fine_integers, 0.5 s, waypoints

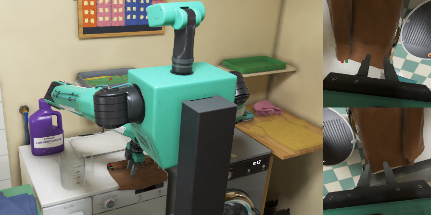R 365 -108 63, 23 3 -97, 97 -1 23, 29. L 370 29 61, 25 7 -97, -97 3 -25, 31. Base. Camera -1005 691 991, 80 -47 -38, -49 -87 5
36454,-10804,6261,21133,21048,2811,2932,37009,2869,6102,-20399,20770,-1854,3109,0,0,0

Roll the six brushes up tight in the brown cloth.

45305,-9110,6073,22545,22386,1081,3687,45634,3546,5910,-21239,21832,664,3705,-3,-4,0
